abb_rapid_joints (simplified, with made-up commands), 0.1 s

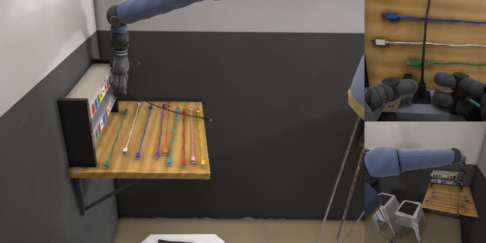R joints 83 48 -113 38 -65 19 -3, 877 -788 973, 5 -1 -100, 2 100 -1, 24, tips 0 -24 159, 15 22 160, -15 23 161. Torso joints 927. Base. Camera 593 594 1557, 0 -88 -47, -100 -1 1
MoveAbsJ [83.5,47.6,-113.5,37.6,-64.9,18.6,-2.9], v10, fine, tool0;
g_MoveTo 23.6;
Set_thumb [0.0,-23.6,158.7];
Set_index [15.2,21.9,159.8];
Set_middle [-15.2,23.2,160.9];
Set_torso [927.3];
Set_base [0.0,0.0,0.0];

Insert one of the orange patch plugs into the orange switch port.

MoveAbsJ [87.7,53.1,-114.2,49.5,-67.6,14.7,-6.7], v500, fine, tool0;
g_MoveTo 23.1;
Set_thumb [0.0,-23.5,159.0];
Set_index [15.2,21.8,159.9];
Set_middle [-15.2,22.3,159.9];
Set_base [-0.1,0.1,0.0];
